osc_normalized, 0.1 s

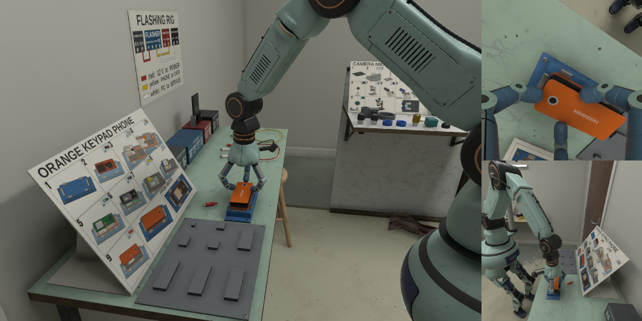R 494 -167 44, 3 -5 -100, -23 97 -5, 50, tips 0 -33 135, 29 16 134, -29 15 134. Base. Camera 171 577 496, 37 -83 -41, -91 -40 -1

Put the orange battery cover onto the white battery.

[0.000, 0.000, -0.009, 0.006, -0.002, -0.007, 0.51, 0.000, 0.000, 0.000, 0.000, 0.000, 0.000, 0.000, 0.000, 0.000, 0.000, 0.000, 0.000]
